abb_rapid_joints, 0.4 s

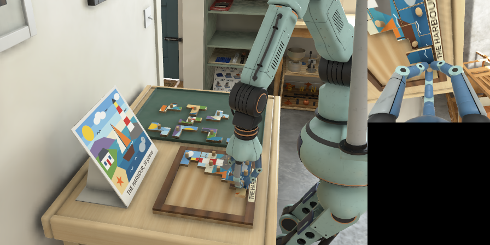R joints -65 31 109 -11 38 -73, 190 428 74, 0 -1 -100, -83 56 -1, 7, tips 0 -9 146, 10 6 146, -10 7 146. Torso joints 291. Base. Camera 8 1284 729, 33 -81 -48, -93 -38 -1
MoveAbsJ [-64.7,30.6,109.1,-10.8,38.4,-72.5], vmax, fine, tool0;
g_MoveTo 6.7;
Set_thumb [0.0,-9.4,146.3];
Set_index [10.5,6.4,146.2];
Set_middle [-10.5,6.7,146.1];
Set_torso [291.1];
Set_base [0.0,0.0,0.0];

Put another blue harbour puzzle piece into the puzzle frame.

MoveAbsJ [-65.1,33.4,108.4,-10.9,35.9,-72.7], vmax, fine, tool0;
g_MoveTo 0.0;
Set_thumb [0.0,-1.7,142.8];
Set_index [0.2,0.5,140.5];
Set_middle [0.3,1.2,140.1];
Set_base [0.1,0.0,0.0];
